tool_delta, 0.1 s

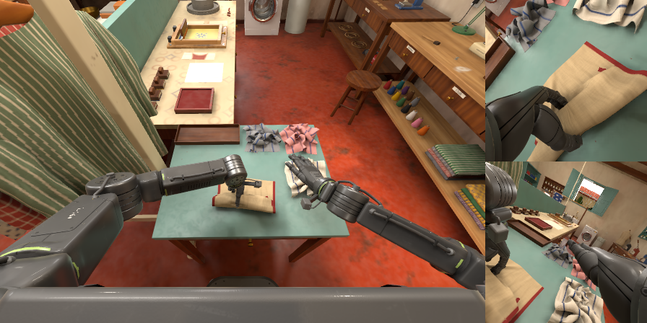R 166 543 305, -29 93 23, -8 -26 96, 24, tips 47 87 63, 22 120 81, 4 127 89, -14 121 82, -34 104 70. L -15 670 300, -6 87 -49, -11 -49 -86, 50, tips 13 -9 104, 20 -72 105, 6 -71 105, -9 -36 47, -18 -35 43. Base. Head 0 54. Camera 1499, 0 82 58, 100 0 0

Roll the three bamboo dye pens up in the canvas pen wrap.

R500500500500500500501t500500500i500501500m500502496r500500500l500500500 L500498495485500500485t500488499i500507500m500507499r500500500l501501501 B500500500 E501500
